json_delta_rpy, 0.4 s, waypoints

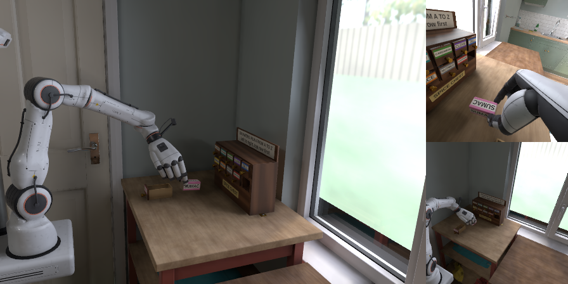R 619 55 92, 40 2 -92, 5 -100 0, 16, tips 21 40 177, 21 92 178, 10 62 95, -14 58 85, -30 58 76. Base. Camera 192 -1229 600, 39 89 -25, 92 -39 3

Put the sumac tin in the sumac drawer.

{"arm": {"position": {"x": -75.2, "y": 52.9, "z": 40.3}, "rotation": {"roll": -0.1, "pitch": 8.2, "yaw": -2.9}, "grip": 0.00, "thumb": {"thumb_x": 1.2, "thumb_y": 14.8, "thumb_z": -3.5}, "index": {"index_x": 2.1, "index_y": -14.9, "index_z": -4.0}, "middle": {"middle_x": 0.1, "middle_y": 0.9, "middle_z": -5.1}, "ring": {"ring_x": -1.2, "ring_y": 1.3, "ring_z": -5.0}, "little": {"little_x": 0.0, "little_y": 1.0, "little_z": -3.0}}}
